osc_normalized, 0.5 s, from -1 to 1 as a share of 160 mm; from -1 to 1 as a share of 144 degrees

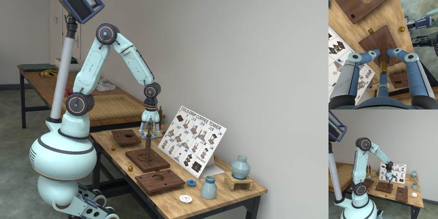R 261 -209 188, 1 0 -100, -51 86 -1, 20, tips 0 -16 146, 16 9 146, -17 10 146. Base. Camera -547 -1575 839, 52 80 -30, 85 -52 9

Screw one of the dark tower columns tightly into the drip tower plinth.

[-0.009, -0.013, -0.103, 0.000, 0.000, 0.000, 0.71, 0.000, 0.000, 0.000, 0.000, 0.000, 0.000, 0.003, -0.003, -0.007, 0.000, 0.000, 0.000]
